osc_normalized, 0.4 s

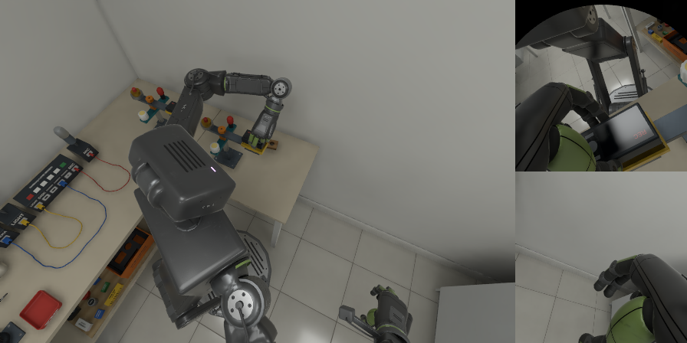R 302 -411 303, 0 0 -100, 97 26 0, 53, tips 15 13 124, 24 81 125, 6 81 125, -10 40 66, -21 39 60. L 368 234 268, -5 14 -99, 87 48 2, 44, tips 15 -16 124, 23 -75 125, 6 -75 125, -10 -43 56, -22 -42 51. Base. Camera 68 -233 1017, 26 40 -88, 83 -55 -1

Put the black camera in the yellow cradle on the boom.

[0.000, 0.000, 0.000, 0.000, 0.000, 0.000, -0.12, 0.000, 0.000, 0.000, 0.000, 0.000, 0.000, 0.000, 0.000, 0.000, 0.000, 0.000, 0.000, 0.000, 0.000, 0.000, -0.001, -0.003, -0.058, 0.000, 0.000, 0.000, 0.39, 0.000, 0.000, 0.000, 0.000, 0.000, 0.000, 0.000, 0.000, 0.000, 0.000, 0.000, 0.000, 0.000, 0.000, 0.000, 0.000, 0.000, 0.000]
